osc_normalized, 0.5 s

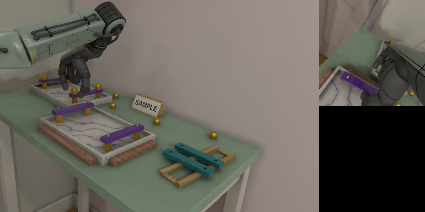R 562 90 969, -5 3 -100, -3 100 3, 45, tips 20 13 141, 20 101 144, 7 52 97, -14 48 80. Camera 153 -648 1228, 70 63 -33, 69 -72 9

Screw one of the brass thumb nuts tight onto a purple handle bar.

[0.000, 0.000, 0.000, 0.000, 0.000, 0.000, -1.00, -0.012, -0.119, 0.010, 0.048, 0.095, 0.002, 0.013, 0.427, 0.213, 0.000, 0.000, 0.000]
